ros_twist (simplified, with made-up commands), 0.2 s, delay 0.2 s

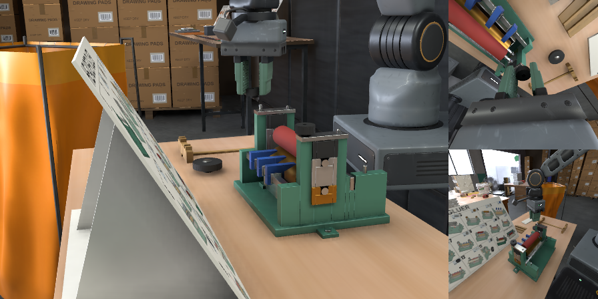R 393 208 177, 1 0 -100, 94 -35 1, 26. Base. Camera 490 1069 297, -5 -97 -25, -100 6 -3

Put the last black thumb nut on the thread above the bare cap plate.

twist: {linear: {x: -0.009, y: -0.006, z: -0.014}, angular: {x: 0.00, y: -0.02, z: 0.18}}
gripper: {position: 0.014}
cmd_vel: {linear: {x: 0.000, y: 0.000}, angular: {z: 0.00}}
